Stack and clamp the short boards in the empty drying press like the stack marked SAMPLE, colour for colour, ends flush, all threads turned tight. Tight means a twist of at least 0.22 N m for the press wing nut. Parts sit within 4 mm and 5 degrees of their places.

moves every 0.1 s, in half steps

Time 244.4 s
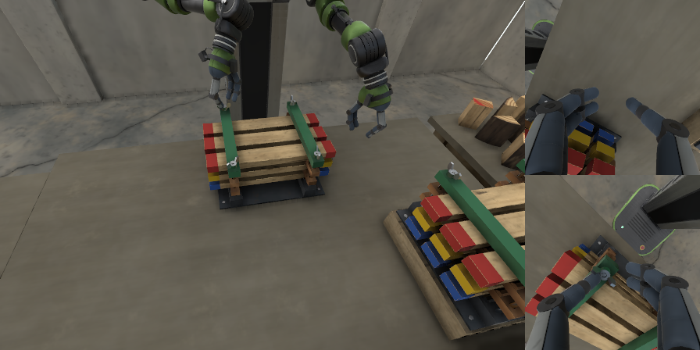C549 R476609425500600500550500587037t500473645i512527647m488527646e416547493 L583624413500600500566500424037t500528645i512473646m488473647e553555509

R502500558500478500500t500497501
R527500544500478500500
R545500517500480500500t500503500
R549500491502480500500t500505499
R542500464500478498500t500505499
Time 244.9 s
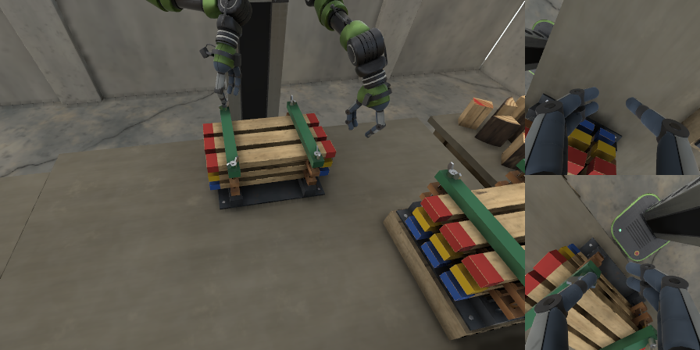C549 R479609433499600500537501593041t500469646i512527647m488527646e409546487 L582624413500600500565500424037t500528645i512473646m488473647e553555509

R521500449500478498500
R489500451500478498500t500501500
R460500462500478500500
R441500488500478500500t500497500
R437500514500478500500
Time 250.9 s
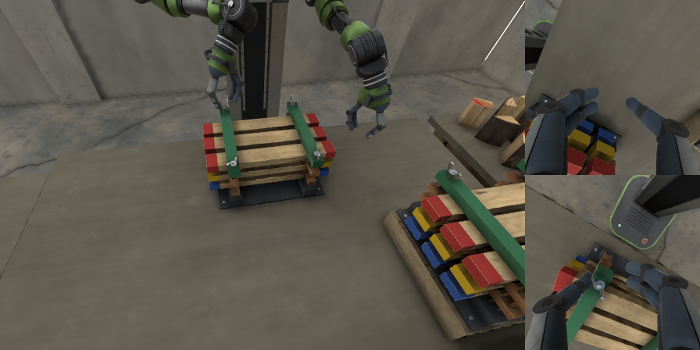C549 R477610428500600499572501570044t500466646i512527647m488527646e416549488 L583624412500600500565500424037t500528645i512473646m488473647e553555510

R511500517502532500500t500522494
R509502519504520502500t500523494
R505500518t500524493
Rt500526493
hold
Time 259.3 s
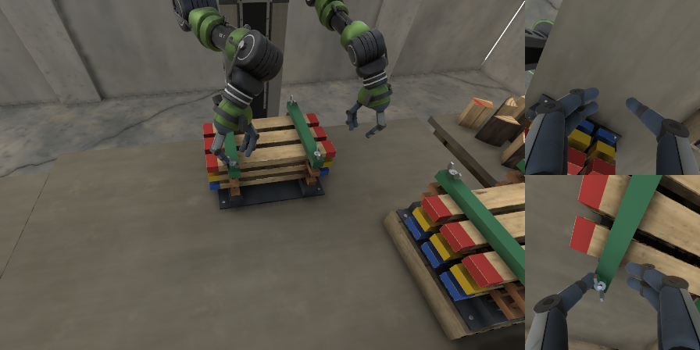C549 R488611368500600499580500560040t500469646i512527647m488527646e457556454 L583624412500600500565500424037t500528645i512473646m488473647e553555510

R527500518502546500500
R529500512502546500500
R532500508502548500500t500517496
R532500504504546500500t500519495
R530500502504542500500t500521495
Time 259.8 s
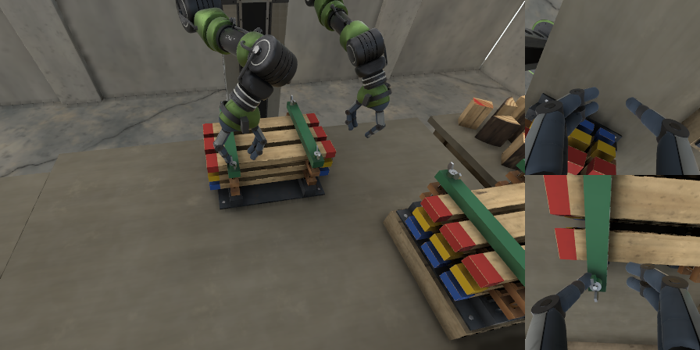C549 R492611368500600499595501531045t500465646i512527647m488527646e462554448 L582624412500600500565500424037t500528645i512473646m488473647e553555510

R528500502502534500500t500523495
R524500503502524498500t500525494
R522500505502512498500t500526494
Rt500528493
Rt500529492
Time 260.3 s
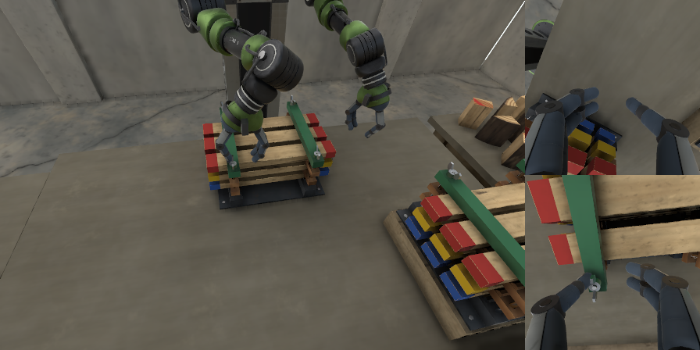C549 R493611367499600500598501519045t500465646i512527647m488527646e465553443 L582624412500600500565500424037t500528645i512473646m488473647e553555509

Rt500530492
Rt500531491
Rt500532491
Rt500533490
Rt500532490
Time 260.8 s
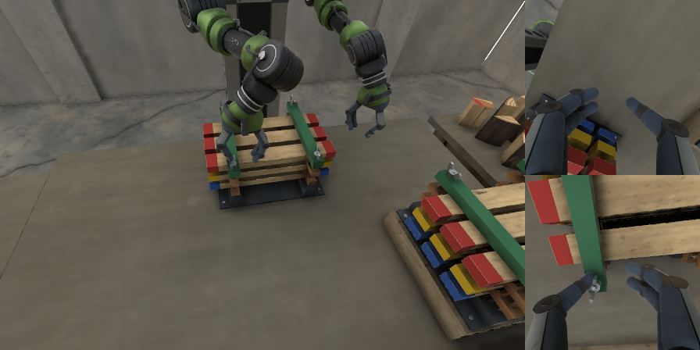C549 R493611367499600500598501518042t500468646i512527647m488527646e465553443 L582624412500600500565500424037t500528645i512473646m488473647e553555509

hold
R522498505
R528498502t500531489
R532498498
R532498496
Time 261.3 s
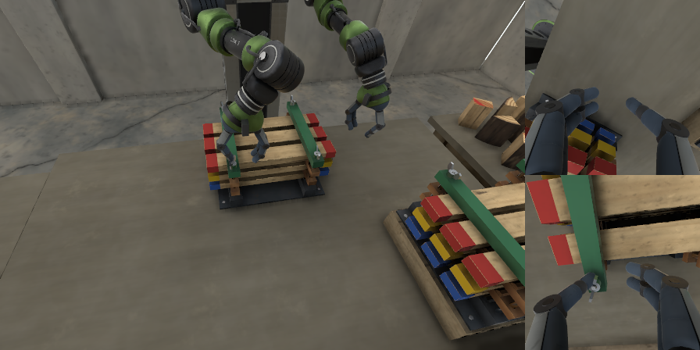C549 R493611367498600500598502518041t500469646i512527647m488527646e465552443 L582624413500600500565500424037t500528645i512473646m488473647e553555509

R532498496
R530498496
Rt500532488
hold
Rt500533488
hold
Lt500503500i500498500m500497500
R514498499 Lt500511500i500489500m500489500
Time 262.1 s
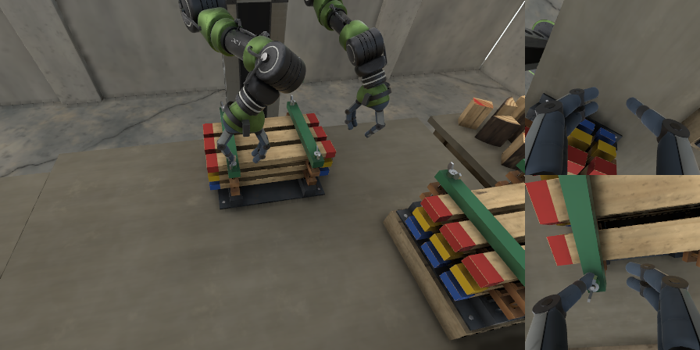C549 R493611367498600501599502517042t500467646i512527647m488527646e466552442 L582624413500600500565500424040t500529645i512472646m488472647e553555509

R498498502 Lt500519500i500481500m500481500
R492486504 Lt500523500i500477500m500477500
R492468502
R484448499
R468430492t500523490
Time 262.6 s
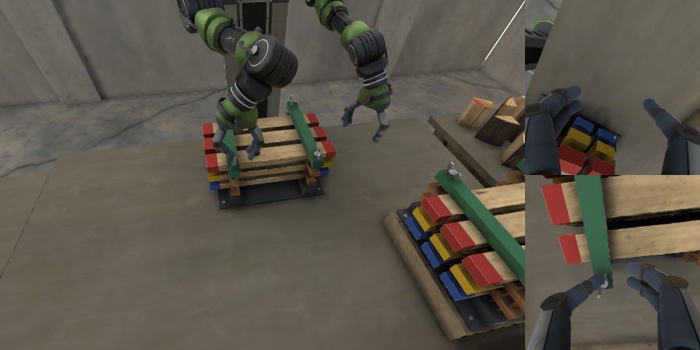C549 R490607366500600500598500518022t500488640i512527647m488527646e464553444 L583624412500600500566500425088t500553646i512448647m488448647e553555509

R441430486t500518492
R409448484t500490505i500499500m500499500
R385462479t500469510i500508500m500508500
R375470474t500465509i500516500m500516500
R373474474t500463504i500524500m500523500
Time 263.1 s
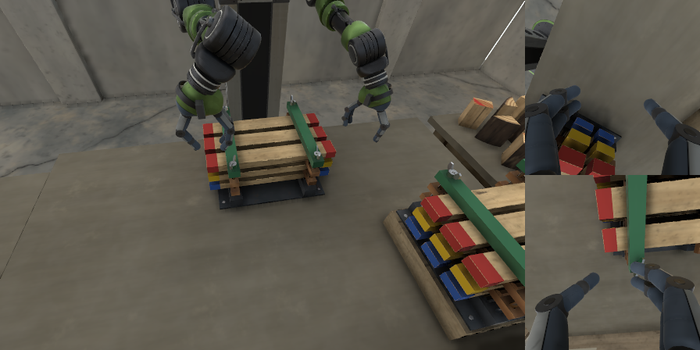C549 R470597362500600501598500519052t500468646i512537647m488537647e458554445 L583624413500600500566500424089t500554645i512448646m488447647e553555509

R375476476t500473501i500520500m500520500
R383478479
R391478481
R405482484
R419484485
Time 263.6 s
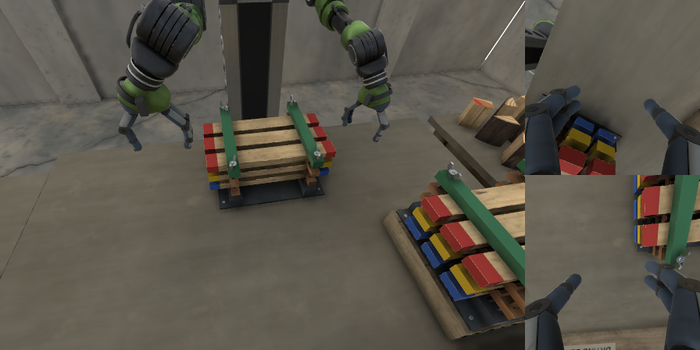C549 R447593358500600501598500519089t500446646i512553647m488553647e453554445 L583624413500600500566500424089t500554645i512448646m488447647e553555509

R437488488
R450490491
R468492496
R484494499498500500500
hold
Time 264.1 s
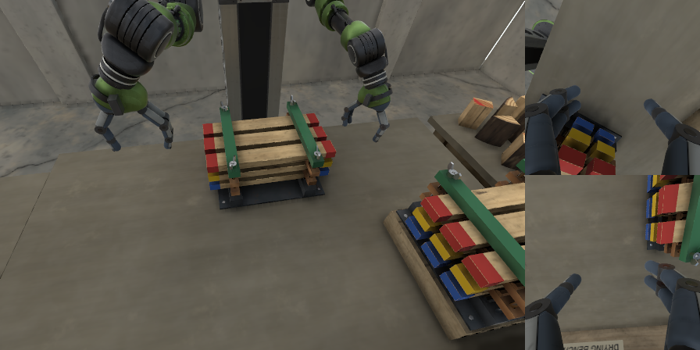C549 R439591356500600500598500519089t500446646i512553647m488553647e451554443 L583624413500600500566500424089t500554645i512448646m488447647e553555509

hold
hold
hold
hold
hold
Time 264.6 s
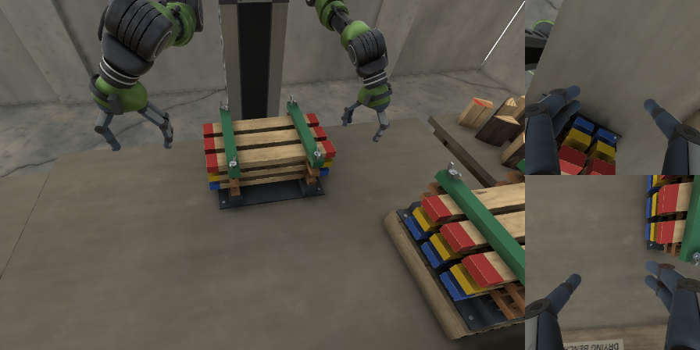C549 R439591356500600500598500519089t500446646i512553647m488553647e451554444 L583624413500600500566500424089t500554645i512448646m488447647e553555509

hold
hold
hold
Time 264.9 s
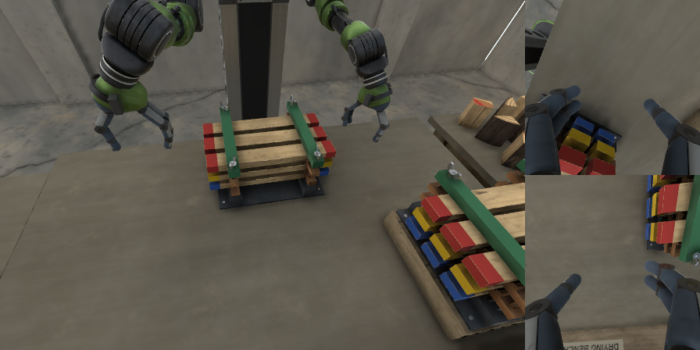C549 R439591356500600500598500519089t500446646i512553647m488553647e451554444 L583624413500600500566500424089t500554645i512448646m488447647e553555509

hold
hold
R500500502
done
